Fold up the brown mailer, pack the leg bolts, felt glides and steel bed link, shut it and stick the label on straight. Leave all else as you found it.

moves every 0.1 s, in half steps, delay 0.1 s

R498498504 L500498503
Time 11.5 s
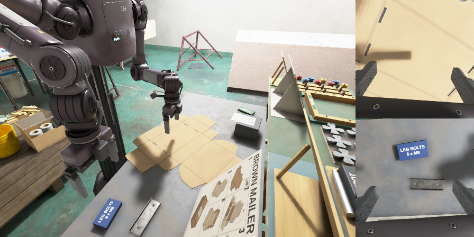C534 R448597329500600500536500593110e389483344 L493628427500600500536500593110e445586501

R498494504 L500494503
R498482504e502488499 L498484501e503484497
R498466501e503470497 L497470503e504466499
R498454501e503460497 L498456504e503456497
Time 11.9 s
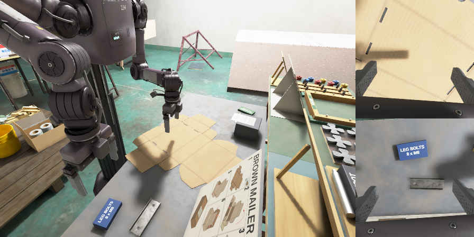C534 R448593328500600500536500593110e389479344 L493625427500600500536500593110e445583501

R498498504e503500495 L500498503e504494499
Re503524497 L498520501e505520496
hold
hold
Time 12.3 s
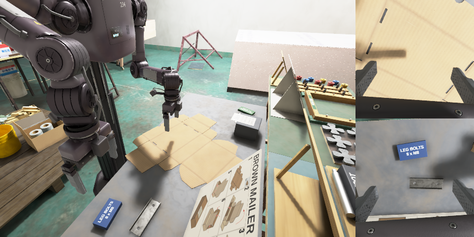C534 R448593328500600500536500593110e389479344 L493625427500600500536500593110e445583501

hold
L499500511499500498484
L507502543495500494500
L514506581491500489468
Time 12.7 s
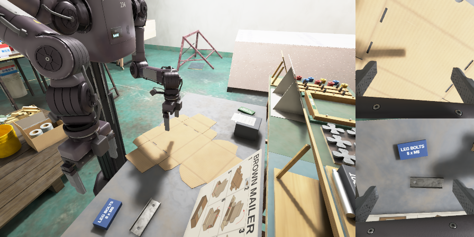C534 R448593328500600500536500593110e389479344 L493625431502600499536500593110e444583505

L518508599490500488500
R498496504 L517508600490502488460
L517506597490502488463
L518506596490500488462
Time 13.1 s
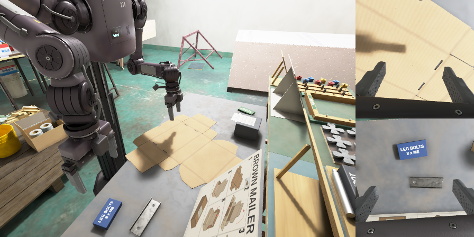C534 R448593329500600500536500593110e389479344 L497627453511599491537505593070e434583524

L518508596490500488500
L517508597489502486475
L517506597489502486500e456470564
L516506590490500488500
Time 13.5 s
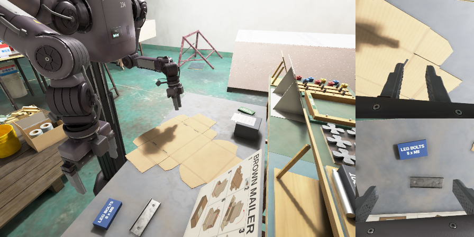C534 R448593329500600500536500593110e389479344 L501628474521596482538509592031e423577539

L510502556
L502500519
hold
hold
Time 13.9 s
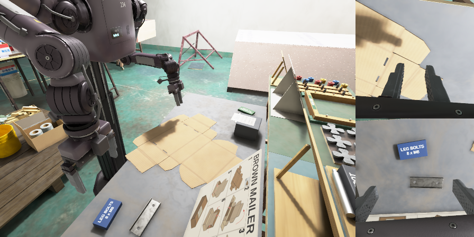C534 R448593328500600500536500593110e389479343 L503629480524595480538510592031e420575542

L500498503
R498488504e500492500 L498490504e501490504
R498474504e502478499 L498478504e502474506
R498460504e502464499 L500464503e503462503
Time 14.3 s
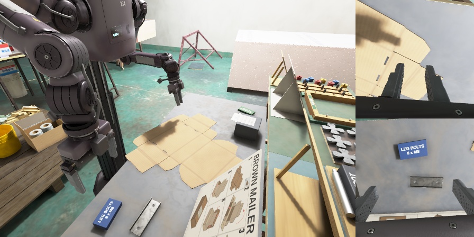C534 R448591329500600500536500593110e389477344 L503626481524595480538510592031e420572542

R497450503e500454500 L498452501e498460494
R498442501e498450504 L498442501e492462481
R500446503e500454503 L498448501e495462484
R498454504e502458499 L500456503e499460496
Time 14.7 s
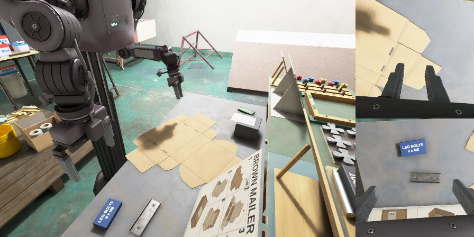C534 R448579329500600500536500593110e389466344 L503615480524595480538510592031e419563540

R498460504e503460497 L500460503e503458503
R500456503e502458499 L500456503e501458502
R498458501e502460499 L500460503e502456506
R498468501e503466495 L498470504e510454522
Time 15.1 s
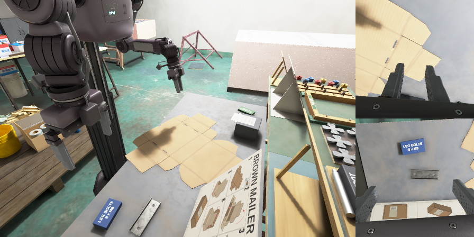C534 R448570329500600500536500593110e389457344 L503606480524595480538510592031e419553540

R497484503 L498486504
hold
hold
L497496500499500498500
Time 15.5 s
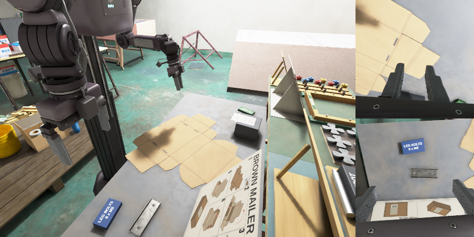C534 R448568328500600500536500593110e389455344 L503604481524595480538510592031e420550542

L498498501
hold
B499504494
B497513480
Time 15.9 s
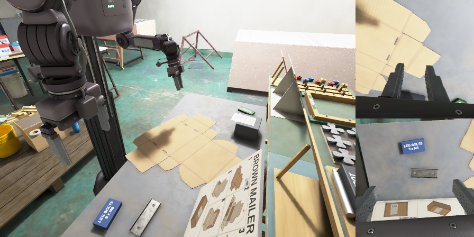C534 R447568328500600500536500593110e388454344 L503604480524595480539510592031e421550544

B495524464
B494533451
B492540441
B492544435
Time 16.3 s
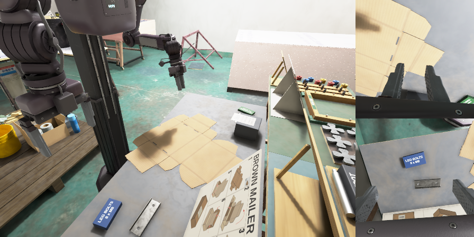C534 R429568338500600500549500587110e373454362 L506604481521595477551510585031e433550555

B492546432
B492545433
B493541439
B494534448
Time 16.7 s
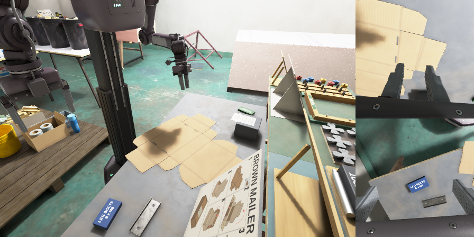C534 R407568357500600500566500575110e357455391 L511604480516595473568510573031e455550567

B495526461
B496516476
B499506491
hold
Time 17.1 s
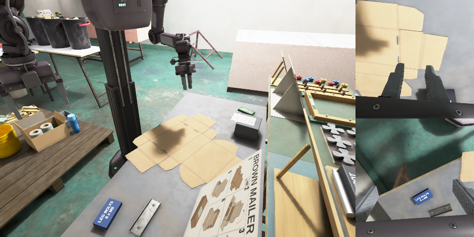C534 R399568366500600500572500570110e352455403 L514604480513595471573510567031e465550571

hold
hold
hold
hold
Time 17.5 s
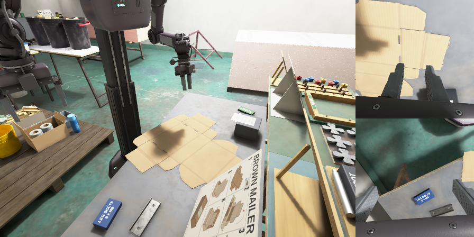C534 R399569364500600501572500570110e352454403 L513604479514595472573510567031e464550571

hold
hold
hold
hold
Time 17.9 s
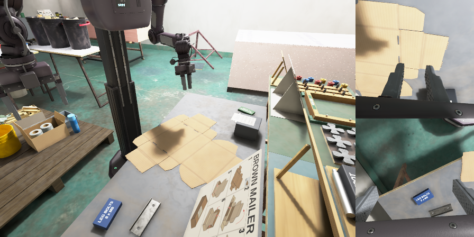C534 R399568364500600500572500570110e352454403 L513604479514595472573510567031e464550571

hold
R502500505
R507506508499498497500
R512518508498494495500
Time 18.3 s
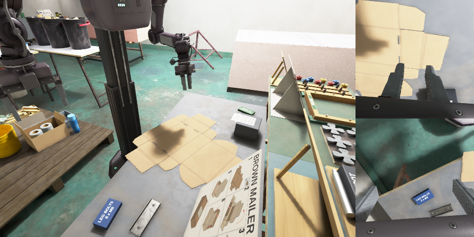C534 R400569365501600500571499570110e352455403 L513604479514595472573510567031e464550571

R517528511499492493500e488534492
R523538511498492490500e484544492
R531546515497490487500e484552492
R535552519495490487500e487560491
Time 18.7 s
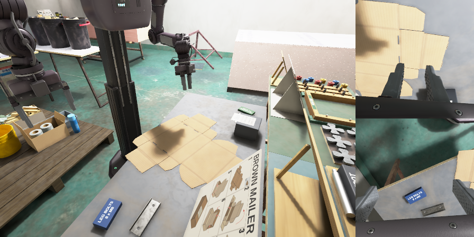C534 R405578367508600499566495575110e349464401 L513604479514595472573510567031e464550571

R541554525495490484500e485568495
R548558530495490484500
R551562532493490483500
R551562536493492483500
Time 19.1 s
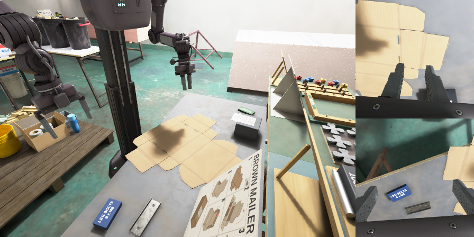C534 R415591372520598496559491580110e345481401 L513604479514595472573510567031e465550571

R556560541493494483500
R556560545493496483500
R555556547492500485500
R553552551491502487500e494594539
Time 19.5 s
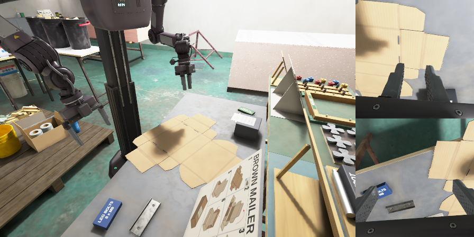C534 R427605381532594492555488582110e343501406 L513604479514595472573510567031e464550571

R550548553492504489500e496596549
R544546555494506495500e502592555
R542540554495508496500e508584557
R537536556496508498500e510576561
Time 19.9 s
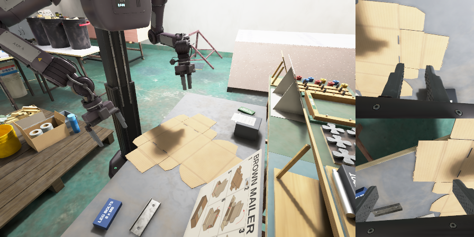C534 R439617394537592486559489580110e343522417 L513604479514595472573510567031e464550571

R531532555497510501500e511568563
R526528555499510502500e513562564
R523524554501508503500e517554562
R519520552503508504500e518544558
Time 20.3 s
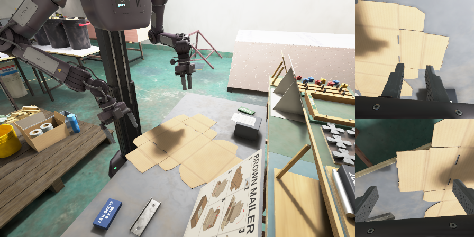C534 R444622405534592484564490577110e346536431 L513604479514595472573510567031e464550571

R517516546505508504500e518538554
R515512543505506504500e517532546
R511508537505504504500e515524541
R507506530503504504500e513518533
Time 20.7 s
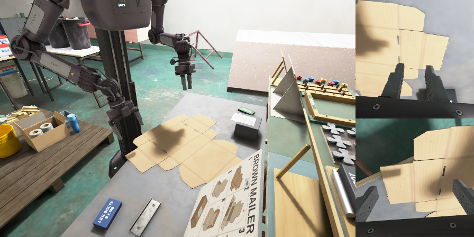C534 R447626414530594485568490573110e350543442 L513604480514595472573510567031e464550571

R505504522503504504500e511512523
R502502514e506508514
R501500507
hold
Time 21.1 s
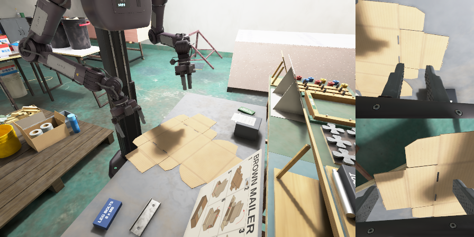C534 R448626417528595486569490572110e351544446 L513604480514595472573510567031e464550571

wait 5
R499498502
hold
hold
L499506502
L496542500
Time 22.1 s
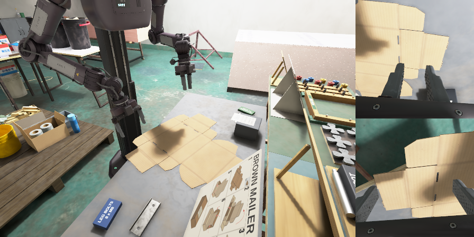C534 R448626417529595486569490572110e351544446 L513604479514595471573510567031e465550571

L494580499
L495600502
L495594502
L496556503
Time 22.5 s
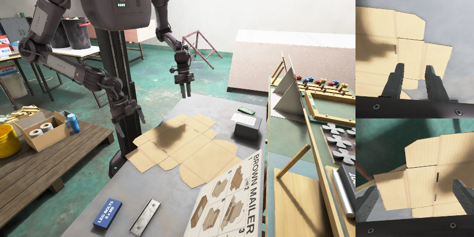C534 R448626417528595486569490572110e351544446 L512622479513595472573510567031e479547577

L496516503
hold
hold
L499500502
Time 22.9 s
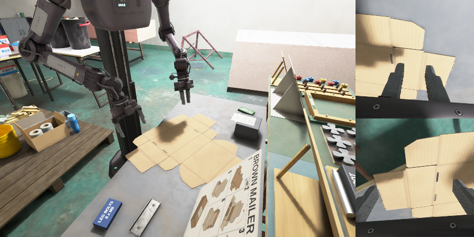C534 R448626417529595486569490572110e351544446 L512626479514595472573510567031e480547577

hold
R499510502503500504480 L500510500503500504500
R499528502509500509500 L500528500509500509500
R499538502514500513460 L500540500512500512500
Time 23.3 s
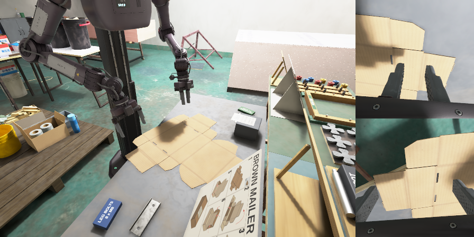C534 R448628417526596488569490572110e354547446 L512628479512596473573510567031e479549574

R499542502514500513500 L500542500514500513500
R497542501514502513460 L499540502515500514500
R499540502514502513467 L497540501515500514500
R498540504515500514462 L499540502514500513500
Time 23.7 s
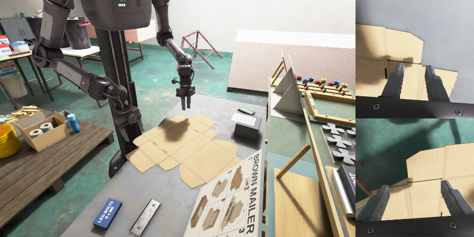C534 R448638417516599498571490570061e365552448 L512638479501599484572510569031e477555562

R499540502515500514500 L499540502514500513500
R499534502511500510500 L499534502511502510500
R499522502508500502500 L499524502
R498514504507500495500 L497518501502500501500
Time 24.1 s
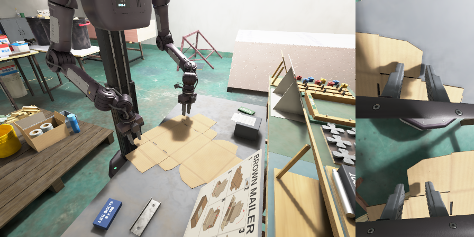C534 R448646417508599508572489569030e373556447 L512646479493599493572510569031e479557554

R498512504506500492500 L498516504
R497508501504500495500 L499510502
R500502500 L499504502
hold
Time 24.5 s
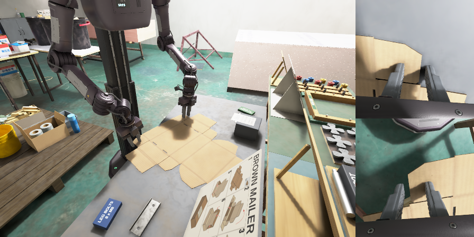C534 R448648417512599512571483568030e374556447 L512648479493600493572510569031e480557554

hold
hold
R507500508 L494504495
R514500513 L487504489
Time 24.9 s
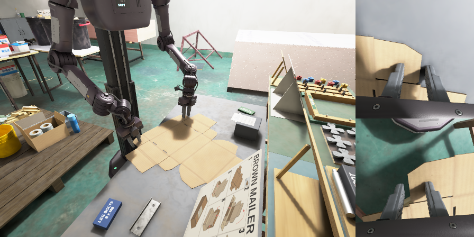C534 R449648418512599512571483568030e374556447 L512648479493600494571509569031e480557554

R514500513 L485502486
R507498508 L482500487496500503500
R504492506496498503500 L484494488496500505500
R505484509494498504500 L486484488493500505500
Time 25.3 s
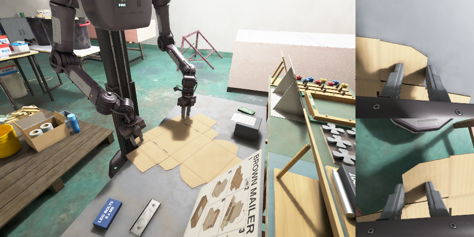C534 R450648419511599511572485568031e375556447 L511648478493600494571509570032e479557553

R509474513502500496500 L487472489488502510500
R511468514511500487500 L486468488484502514500
R514464518511498481500 L483466485480500513500
R518464522508498479500 L478464482479500507500
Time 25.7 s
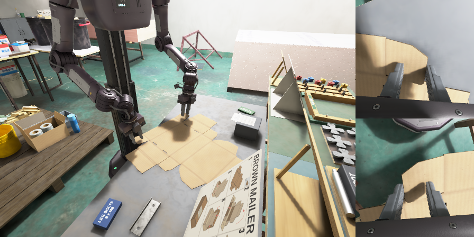C534 R451643419513598512571482568032e374556450 L510643477487598487570518569032e474558552

R523466527500498482500 L473464478482502500500
R521470526492500489500 L474468476488500492500
R522472524484502497500 L476472477494498486500
R527476527480502499494 L472476475498498481493
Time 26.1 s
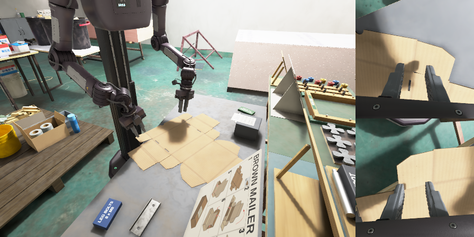C534 R455635424523597509568477569030e369555454 L505635472490597477571523566031e470556558

R528482529479502501500 L472482475499498479500
R526490528480502499488 L471490477499498479488
R524498528 L472498475
R525504526497500496500 L472504475496500498493
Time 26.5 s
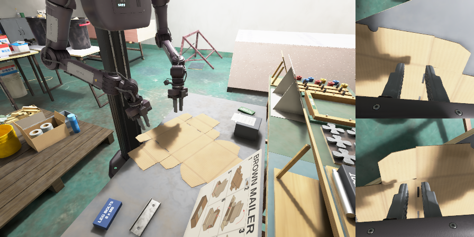C534 R462632431523597495569488571018e365553449 L498633466505597477573512567019e479554563

R525512526503498495500 L472512475494502504500
R523520525503498495500 L473520478494502504500
R520526523503500495500 L478526480496500503500
R517530520504500495503 L481530484496500503504
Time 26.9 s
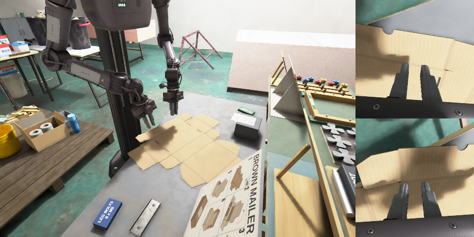C534 R467636436526597496568484571018e369554449 L493636461503596474573516566017e479556560

R512532512 L487532489496500503500
R506532510 L491532496498502504506
R502530505 L496530500
R499526502501500498500 L497526501
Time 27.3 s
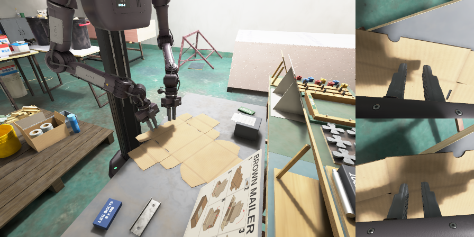C534 R469643438527596498568482571021e372556449 L491643459500596472573519566023e479557556

R497518501 L498516499
R497502501500500500497 L500502500498500499496
R497472501 L501474503
R495448497497500501494 L501448507501500498493
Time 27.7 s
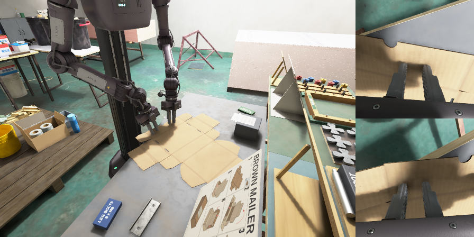C534 R469645438527596499568482571021e372555449 L491646458500596472573519565023e479556557

R484442488496500503500 L512440517504498495500
R474446476496502505508 L524448528507498495508
R467462468495502506500 L533462532504498495500
R465474463493502505510 L540474535504498493510
